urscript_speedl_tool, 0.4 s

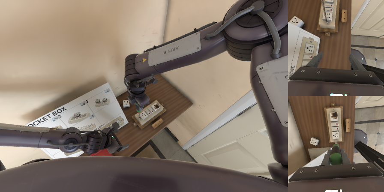R -27 565 311, 0 100 0, 61 0 -79, 29. L -118 683 176, 39 87 30, 61 0 -79, 88. Base. Head 4 57. Camera 774, 0 84 55, 100 0 0

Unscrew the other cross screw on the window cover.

speedl(in_tool([0.000, -0.001, -0.002, 0.00, 0.01, 2.08]), a=5) # right
rq_move(255) # right
speedl(in_tool([0.000, 0.000, 0.000, 0.00, 0.00, 0.00]), a=5) # left
rq_move(50) # left
set_base([0.000, 0.000, 0.000])
set_head([0.00, 0.00])
